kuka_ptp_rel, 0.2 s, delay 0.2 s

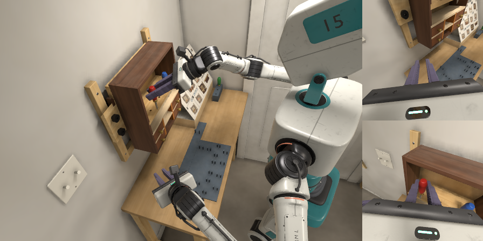R joints 95 -17 -53 70 39 -78 38, 560 246 519, 70 53 -47, 61 -79 0, 25. L joints 107 120 -98 130 101 -44 -15, 416 408 309, 79 -30 -53, -35 -93 0, 22. Torso joints 395. Base. Camera 13 678 1040, 49 -51 -70, -79 -60 -11

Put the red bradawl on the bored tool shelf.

R: PTP_REL {A1 1.93, A2 0.37, A3 -2.82, A4 -3.09, A5 3.01, A6 3.23, A7 0.20}
R: GRIP(0.1)
L: PTP_REL {A1 -0.01, A2 0.02, A3 -0.05, A4 0.02, A5 -0.03, A6 0.05, A7 -0.02}
